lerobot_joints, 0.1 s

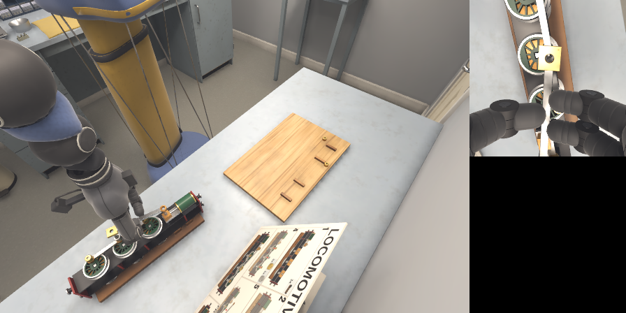R joints 95 90 -111 108 -74 -7 -33, 514 -709 137, 3 -2 -100, -77 64 -3, 1, tips 0 -13 159, 15 10 160, -15 10 160. Torso joints 920. Camera 819 -808 633, -27 55 -79, 92 39 -3
{"j1.pos": 94.7, "j2.pos": 90.1, "j3.pos": -110.6, "j4.pos": 107.7, "j5.pos": -73.7, "j6.pos": -6.9, "j7.pos": -33.1, "grip.pos": 1, "thumb_x.pos": 0.0, "thumb_y.pos": -13.5, "thumb_z.pos": 159.0, "index_x.pos": 15.2, "index_y.pos": 10.0, "index_z.pos": 160.3, "middle_x.pos": -15.2, "middle_y.pos": 10.2, "middle_z.pos": 159.8, "t1.pos": 919.9}

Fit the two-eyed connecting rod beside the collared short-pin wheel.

{"j1.pos": 94.3, "j2.pos": 90.4, "j3.pos": -110.8, "j4.pos": 107.9, "j5.pos": -72.8, "j6.pos": -7.5, "j7.pos": -34.0, "grip.pos": 0, "thumb_x.pos": 0.0, "thumb_y.pos": -4.5, "thumb_z.pos": 152.9, "index_x.pos": 15.2, "index_y.pos": 2.2, "index_z.pos": 156.3, "middle_x.pos": -15.2, "middle_y.pos": 3.3, "middle_z.pos": 155.9, "t1.pos": 919.9}
